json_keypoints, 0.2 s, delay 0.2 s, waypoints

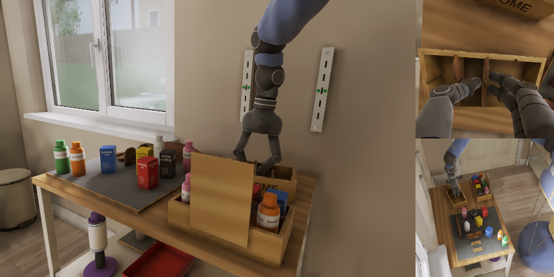R 801 -333 57, -2 7 -100, -21 98 7, 13, tips 0 -19 176, 15 17 178, -15 17 177. Base. Camera 178 -525 300, 85 48 -24, 50 -87 4
{"arm": {"points": [804.3, -340.8, 177.0, 804.9, -348.9, 56.1, 797.9, -316.4, 58.5], "thumb": [0.0, -18.7, 175.8], "index": [15.2, 17.3, 177.6], "middle": [-15.2, 16.9, 177.2]}, "base": [0.0, 0.0, 0.000]}

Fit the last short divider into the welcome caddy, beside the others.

{"arm": {"points": [803.4, -340.6, 195.9, 805.5, -350.9, 75.0, 797.8, -315.3, 77.3], "thumb": [0.0, -19.9, 176.8], "index": [15.2, 18.2, 177.6], "middle": [-15.2, 18.6, 178.2]}, "base": [0.4, 0.0, 0.000]}
